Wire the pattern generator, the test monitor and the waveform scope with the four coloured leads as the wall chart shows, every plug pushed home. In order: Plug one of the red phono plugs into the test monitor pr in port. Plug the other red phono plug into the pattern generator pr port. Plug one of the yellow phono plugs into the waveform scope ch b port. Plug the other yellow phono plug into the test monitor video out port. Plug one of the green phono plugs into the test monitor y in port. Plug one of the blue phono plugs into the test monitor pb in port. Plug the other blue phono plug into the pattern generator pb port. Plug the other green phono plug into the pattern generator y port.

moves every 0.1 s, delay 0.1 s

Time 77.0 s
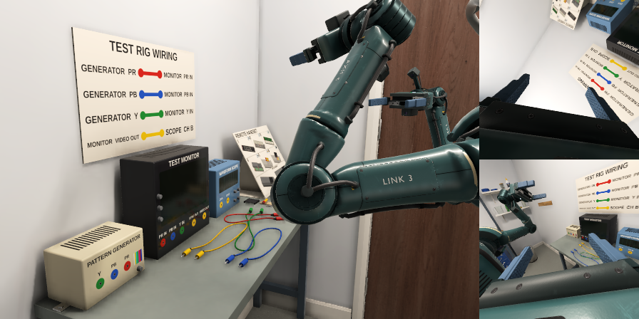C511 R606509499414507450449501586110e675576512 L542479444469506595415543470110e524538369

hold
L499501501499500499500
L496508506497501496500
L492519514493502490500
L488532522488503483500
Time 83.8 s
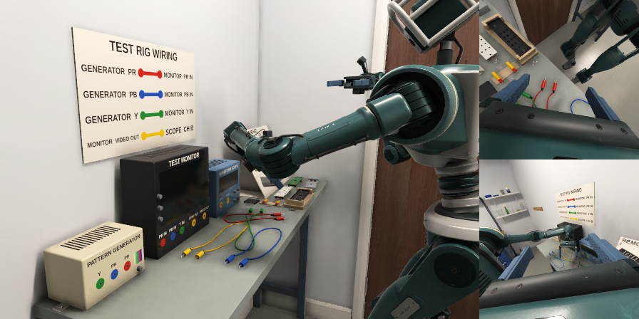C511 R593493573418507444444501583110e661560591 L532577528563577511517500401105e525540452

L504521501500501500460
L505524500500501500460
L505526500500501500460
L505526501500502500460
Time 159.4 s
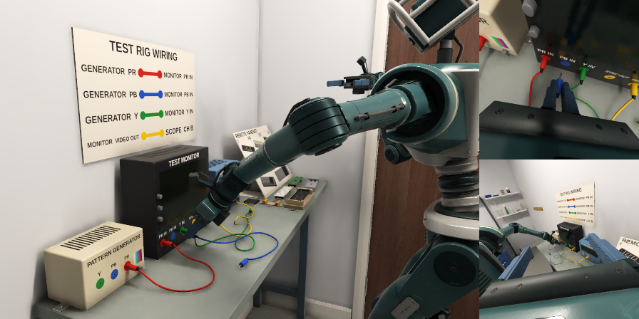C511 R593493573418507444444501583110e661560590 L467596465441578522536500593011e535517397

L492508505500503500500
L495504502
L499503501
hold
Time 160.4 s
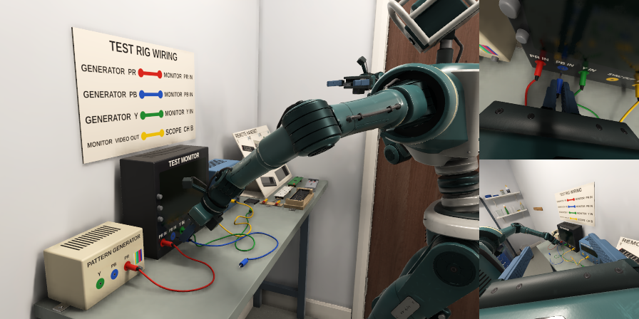C511 R593493573418507444444501583110e661560591 L464599467442577525540500592011e533518401

L495500502
L495499502
L494499503500501500500
L494500503
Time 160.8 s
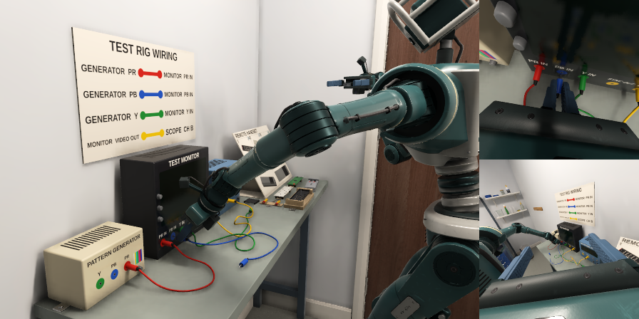C511 R593493573418507444444501583110e661560591 L461599468442577525540500592011e532518402

L494500502
L494500502
L493500502
L493501503
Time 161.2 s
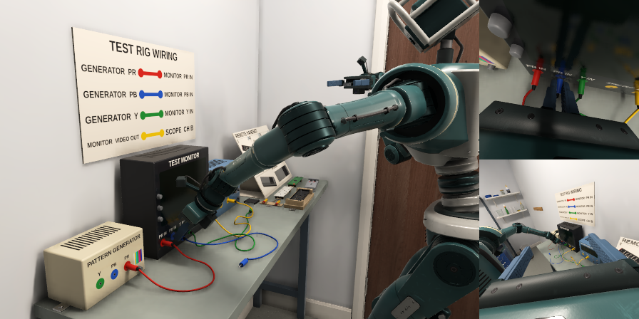C511 R593493573418507444444501583110e661560590 L460599469442578525541500591011e531518404

L491501503
L490501504
L490501504
L489500504
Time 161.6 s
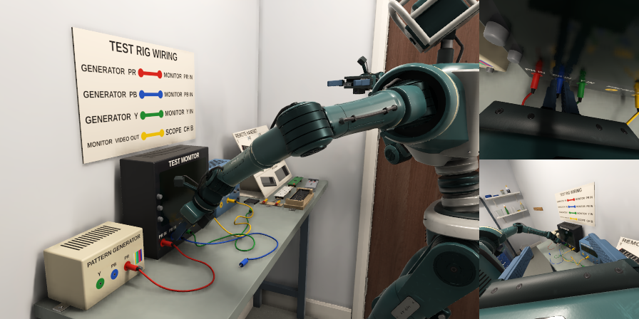C511 R593493573418507444444501583110e661560590 L458599470443578525541500591011e530519405

L487500505
L485500506
L483500506
L498503500500500500500
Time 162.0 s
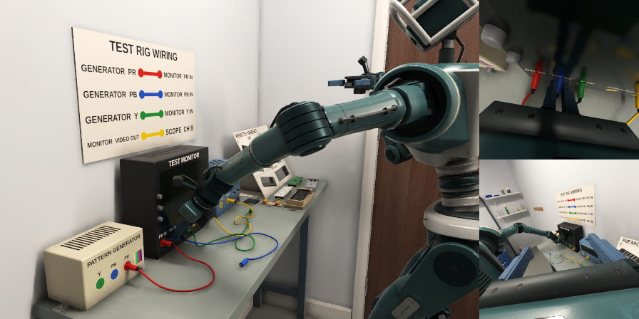C511 R594493573418507444444500583110e661560590 L458599470444579524540500592011e530519406

hold
hold
hold
hold
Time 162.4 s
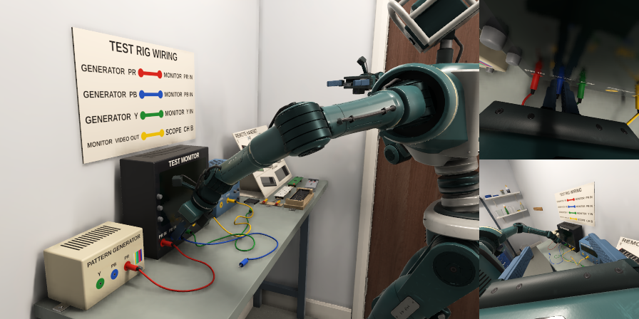C511 R593493573418507444444501583110e661560590 L458599470444579524540500592011e530519406

hold
L499501500
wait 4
L500500500
hold
hold
hold
L500500500500500500515
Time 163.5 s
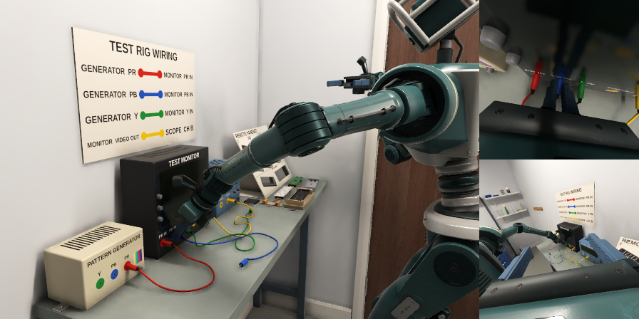C511 R593493573418507444444501583110e661560591 L458599470444579524540500592011e530519405

hold
hold
hold
L501499499
L504495498
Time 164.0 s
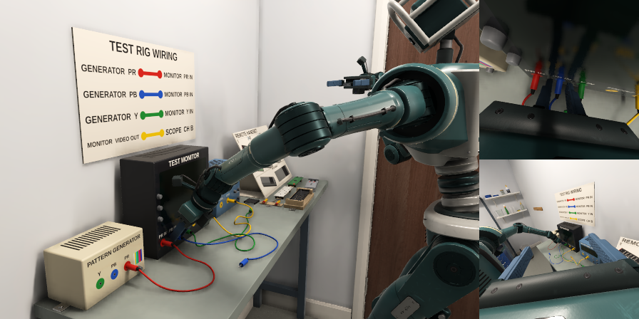C511 R593493573418507444444501583110e661560591 L458599470444579524540500592026e530519405

L509489496500498500500
L515484493500494500500
L521482491500488500500
L526485489500479500500
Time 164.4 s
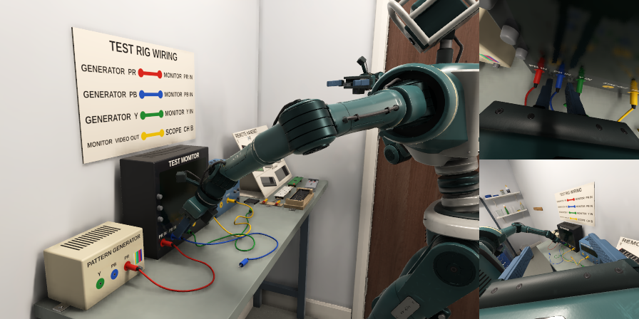C511 R593493573418507444444501583110e661560591 L462595468443579522537501593026e532517402

L529489488500472500500
L529494487500469500500
L528498488500468500500
L528500489500467500500
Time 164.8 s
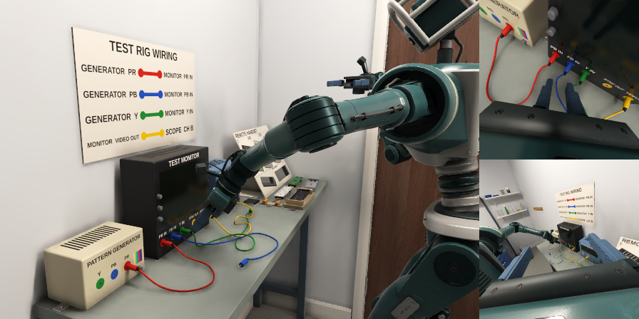C511 R593493573418507444444501583110e661560590 L473590463439579501501500600026e534516399

L529501489500467500500
L530502489499468500500e490506517
L530503489499468500500
L531503490500468500500
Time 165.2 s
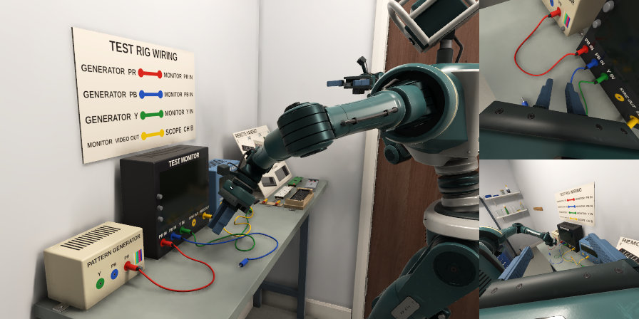C511 R593493573418507444444501583110e661560591 L486590459445579473456500590026e530519405

L532503490500469500500
L530503491499473500500
L526502493499477500500
L521502495500482500500
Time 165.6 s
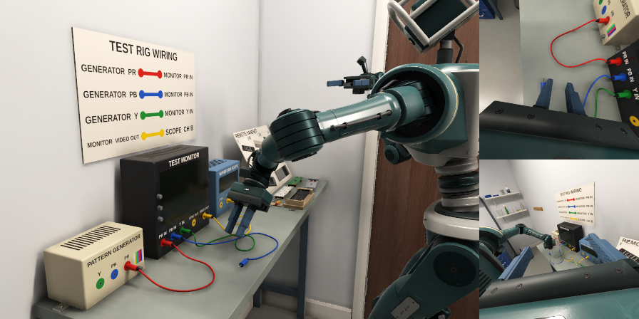C511 R593493573418507444444501583110e661560591 L499591455462579452422500563026e528522410

L515501496500488500500
L508501498
hold
L500500500500500500500
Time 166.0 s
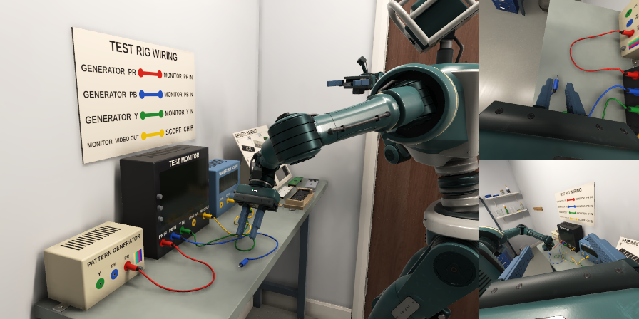C511 R593493573418507444444501583110e661560591 L505592453471579446412500547026e528524412

hold
L499503499
L498510497499500500500
L497518494498501501500
L497525493e500506504
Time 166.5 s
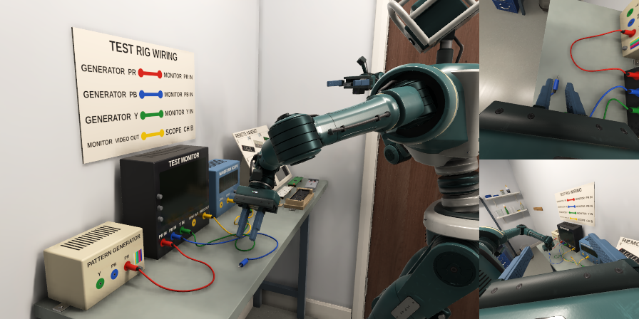C511 R593493573418507444444501583110e661560591 L505593452471579446412500547026e528525412

L498528494499501502500e499507507
L499524497499501501500
L500518499
L499512500
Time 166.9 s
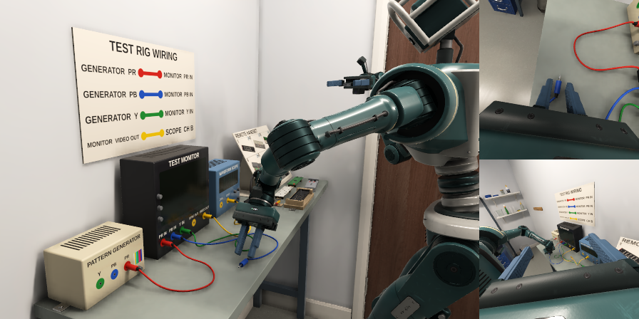C511 R593493573418507444444501583110e661560590 L504604450469577444412500548026e527528414

L500508500
hold
hold
hold
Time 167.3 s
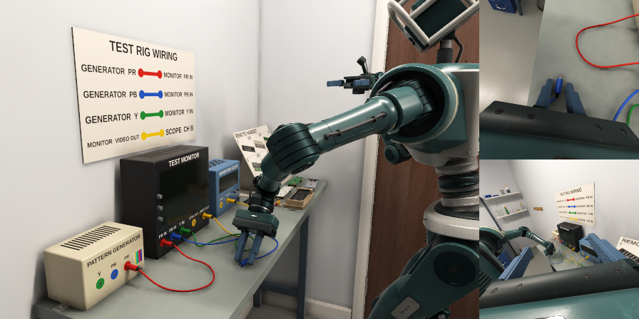C511 R593493573418507444444501583110e661560591 L504608450469577444412500548026e528529415

L500500500500500500474
hold
hold
hold
hold
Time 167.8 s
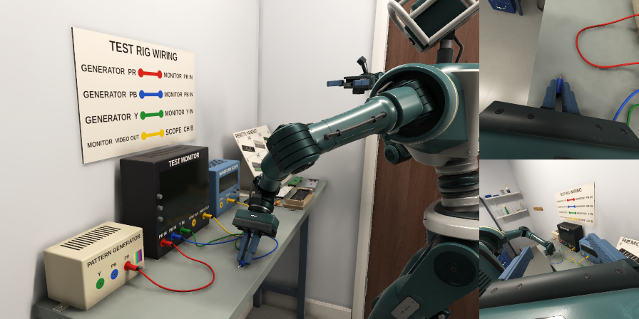C511 R593493573418507444444501583110e661560591 L504608450469577444412500548011e528529415

hold
L500498500
L500493500
L499486500500501500500
L496477498500505500500
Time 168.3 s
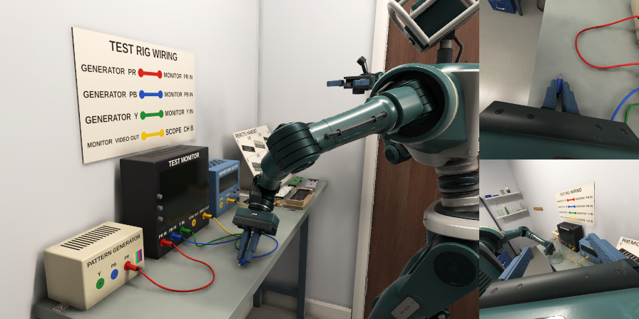C511 R593493573418507444444501583110e661560591 L504606450469577444413500549010e528529415

L489471493500511500500
L477472484500519500500
L465478476500525500500
L457487471500530500500
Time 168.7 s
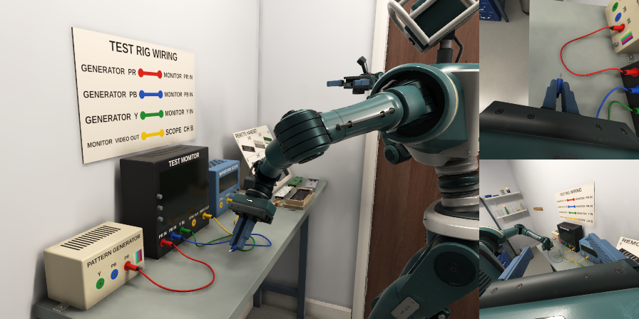C511 R593493573418507444444501583110e661560591 L497595446458577452424500565010e530522407

L454494469500533500500
L454498469500534500500
L455499470500534500500
L456499470500534500500
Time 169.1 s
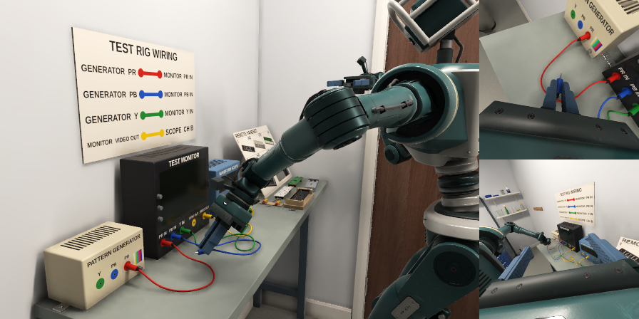C511 R593493573418507444444501583110e661560590 L478592433441577476462500593010e541513391

L459500471501532500500
L466500477501526500500
L472501482500521500500
L475502484500518500500
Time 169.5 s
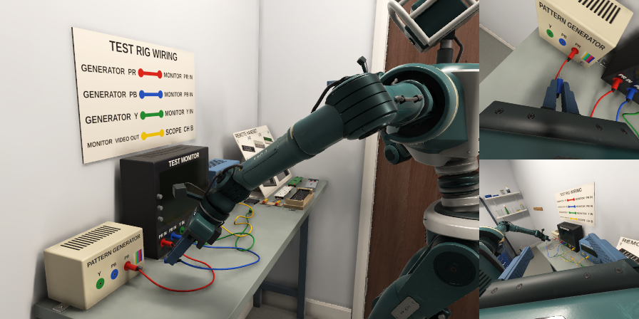C511 R593493573418507444444501583110e661560591 L462592422436577502503500600010e548508384

L477502486500516500500
L479503490500514501500
L481505494500512501500
L483506495500510500500
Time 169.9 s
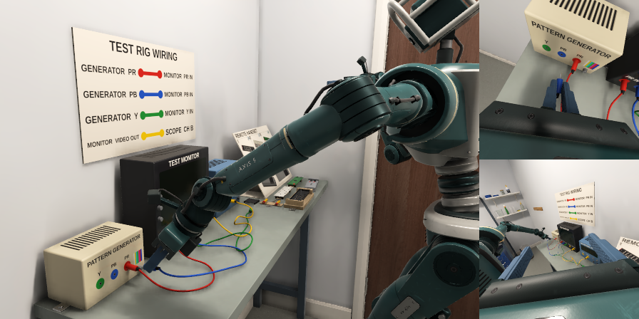C511 R593493573418507444444501583110e661560591 L453593417438577516525500597010e546509386

L483506496500510500500
L482510499500509500500
L482513503500508500500
L487511505
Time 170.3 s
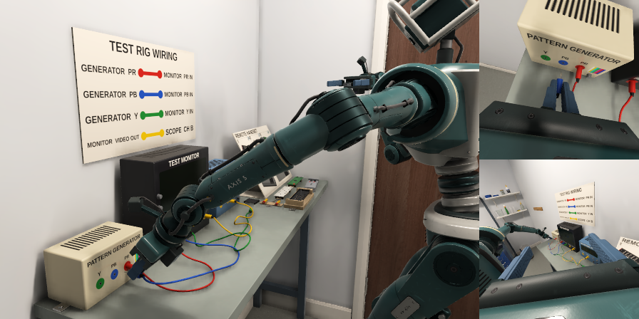C511 R593493573418507444444501583110e661560591 L445597415441577524537500593010e541513390

L492507503
L497503502
hold
hold
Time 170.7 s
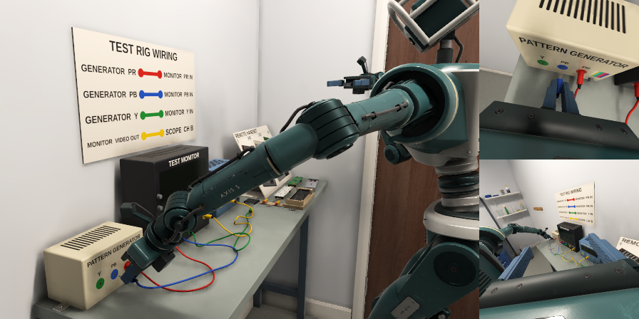C511 R593493573418507444444501583110e661560591 L442599417441577526540500592010e538517394

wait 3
L499500500
L497500501
L496500502500501501500
L495499502
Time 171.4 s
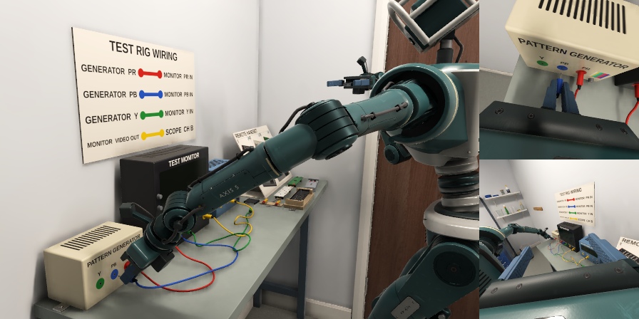C511 R593493573418507444444501583110e661560591 L442599417441577526540500592010e538518395

L495500502
L494500503
L494500503
L495500502
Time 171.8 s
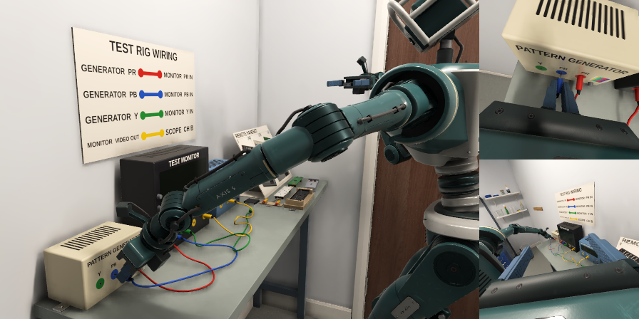C511 R593493573418507444444501583110e661560591 L439599418441576526540500591011e537519396

L494500502
L494501503
L492501503
L492501503
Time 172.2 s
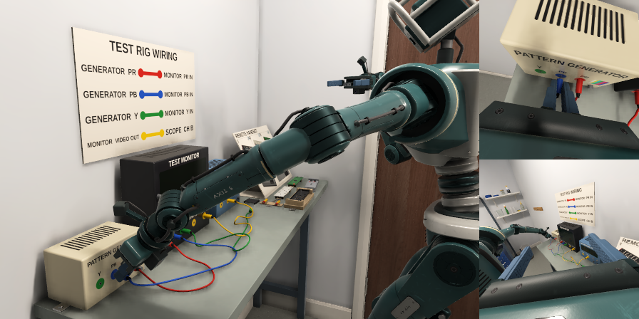C511 R593493573418507444444501583110e661560591 L438599419441576526541500591010e536520398

L492501503
L490501504500499501500
L488501505
L487501506
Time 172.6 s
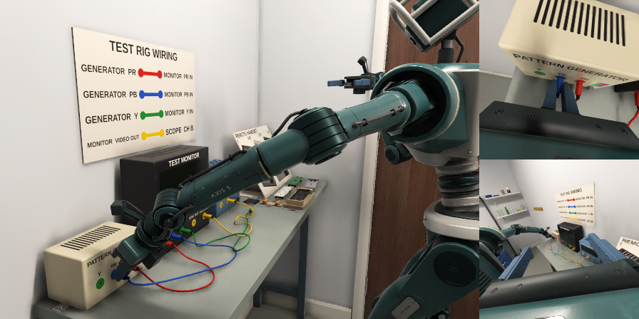C511 R594493573418507444444501583110e661560591 L437599419442577526541500591011e535521399

L488501505
L486501506
L484501507
L498503500500500500500
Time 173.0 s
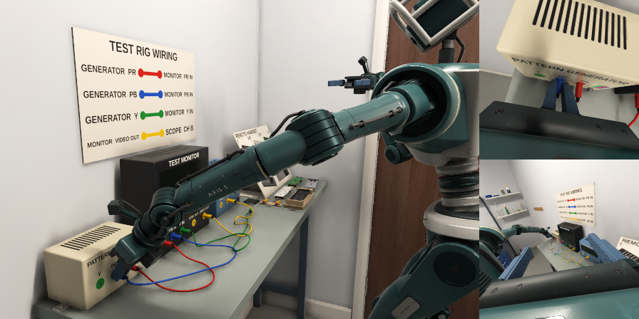C511 R594493573418507444444500583110e661560590 L436599419444579525541500591011e534522401

hold
hold
hold
hold
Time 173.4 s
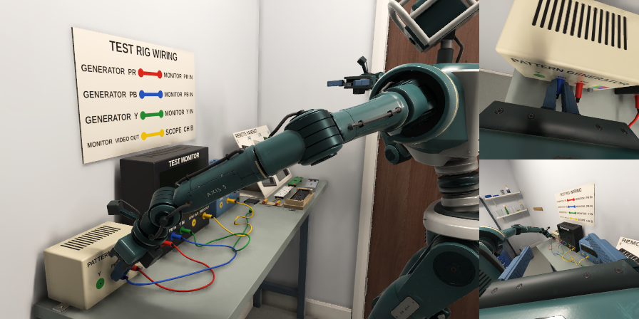C511 R593493573418507444444501583110e661560591 L436599419444579525541500591011e534522401

hold
L499501500
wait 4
L500500500
hold
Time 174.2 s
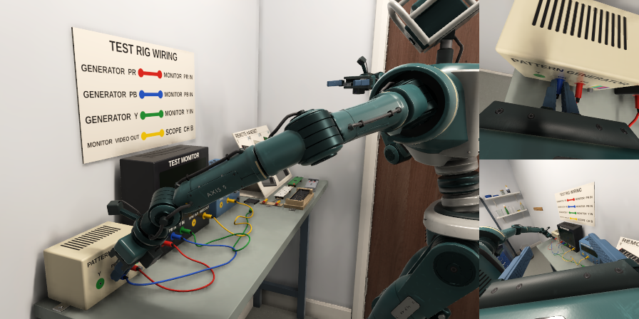C511 R593493573418507444444501583110e661560591 L436599419444579526541500591011e534522401

hold
hold
L500500500500500500515
hold
hold
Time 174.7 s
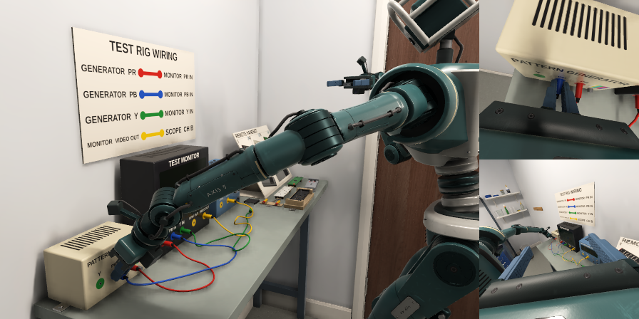C511 R593493573418507444444501583110e661560591 L436599419444579525541500591011e534522400

hold
L502499499
L505494497
L511487497
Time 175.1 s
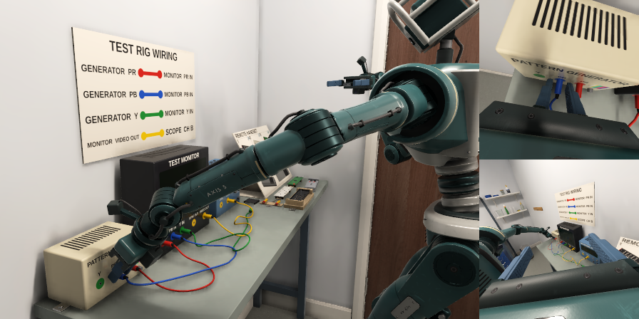C511 R593493573418507444444501583110e661560591 L436599419444579526541500591026e534521400

L520479502500502500500
L527477514500506500500
L533482533500510500500
L534490549500513500500
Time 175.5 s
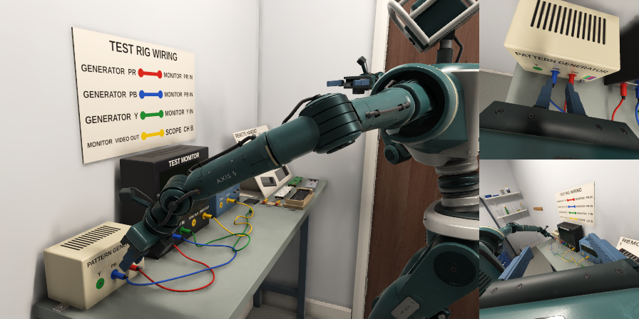C511 R593493573418507444444501583110e661560590 L444591421444578527544500590026e540514392

L533497557501514500500
L531500560501515500500
L531502560501516500500
L531502560500517500500
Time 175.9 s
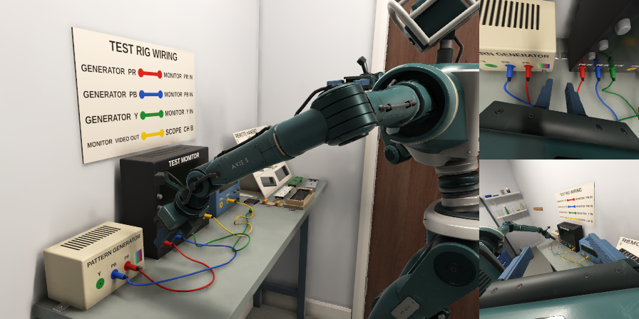C511 R593493573418507444444501583110e661560591 L458589443450578538561500579026e543511389

L531502559500517500500
L531502560501517500500
L531502559501518500500
L531501559501518500500e486508517
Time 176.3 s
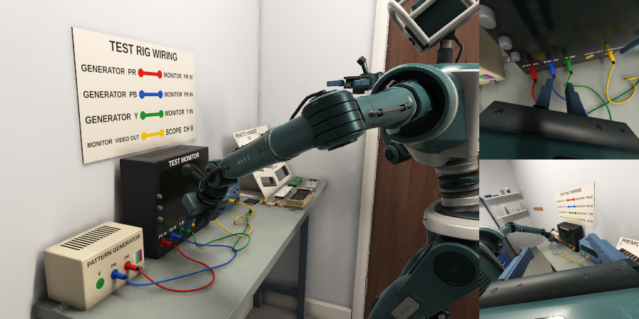C511 R593493573418507444444501583110e661560591 L471590468461578549578500562026e539514392

L531501558501517500500
L531501558501517500500
L532502558501517500500
L531502558501517501500
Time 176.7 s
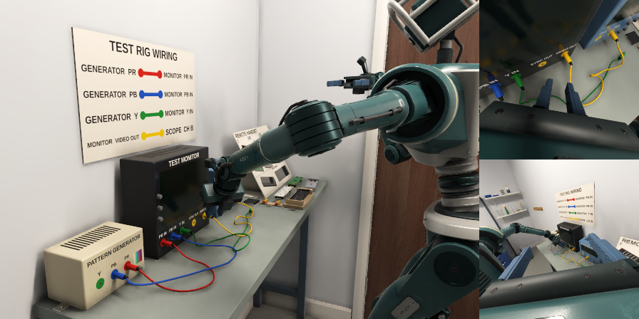C511 R593493573418507444444501583110e661560591 L484590493475577558591500540026e533519401

L531501558501517500500
L531501557500516500500
L531501557500515500500e486511541
L530501555501514500500e488509542
